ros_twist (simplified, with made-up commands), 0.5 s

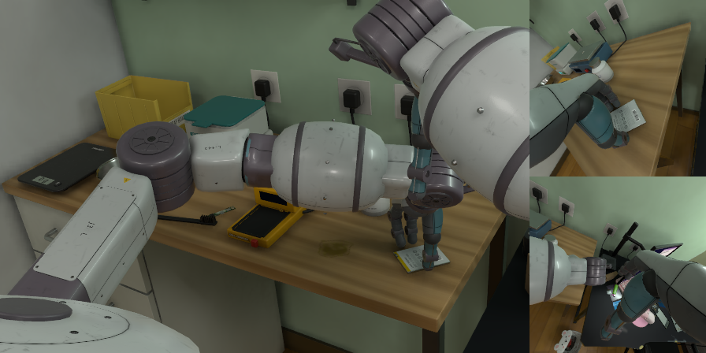R 745 67 324, 0 0 -100, 100 0 0, 119, tips 21 -14 152, 30 130 154, 6 130 155. L 887 242 31, 0 0 -100, -43 -90 -1, 63, tips 21 -16 153, 30 -100 155, 6 -100 154. Camera 124 -380 734, 51 72 -47, 77 -62 -13

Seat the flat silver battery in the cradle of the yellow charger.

right_twist: {linear: {x: 0.000, y: 0.000, z: 0.000}, angular: {x: 0.00, y: 0.00, z: 0.00}}
right_gripper: {position: 0.119}
right_thumb: {thumb_x: 0.000, thumb_y: 0.000, thumb_z: 0.000}
right_index: {index_x: 0.000, index_y: 0.000, index_z: 0.000}
right_middle: {middle_x: 0.000, middle_y: 0.000, middle_z: 0.000}
left_twist: {linear: {x: 0.019, y: 0.000, z: -0.005}, angular: {x: 0.00, y: 0.00, z: -0.02}}
left_gripper: {position: 0.063}
left_thumb: {thumb_x: 0.000, thumb_y: 0.000, thumb_z: 0.000}
left_index: {index_x: 0.000, index_y: 0.000, index_z: 0.000}
left_middle: {middle_x: 0.000, middle_y: 0.000, middle_z: 0.000}
